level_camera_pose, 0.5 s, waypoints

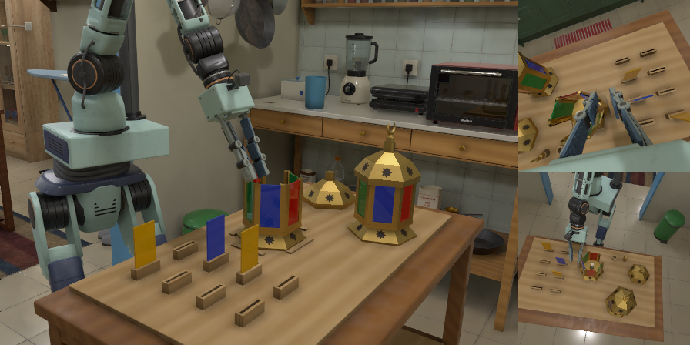R -4 280 1004, 39 87 -30, -62 1 -78, 28. Camera 480, 1 28 96, 100 -2 0
R499570501539587470438501422028

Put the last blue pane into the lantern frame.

R491570493515587453404501471028
